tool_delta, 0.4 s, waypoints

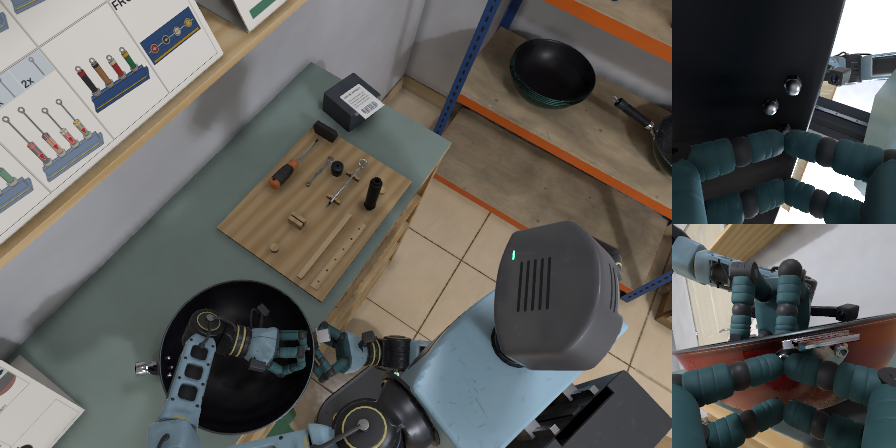R 26 1028 229, -95 -31 -9, -15 16 98, 0, tips 19 -8 109, 19 8 109, -19 6 111, -19 -7 112. L 32 1006 213, 93 35 -13, 37 -91 20, 0, tips 19 7 109, 19 -7 109, -19 -5 108, -19 5 108. Base. Camera 1090, 8 88 46, 100 -9 0

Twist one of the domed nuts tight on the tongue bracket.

R500500501500500500500t500503497i500494496m500498499r500502499 L509482499530504610500t500489490i500515488m500513488r500487488 B500500500
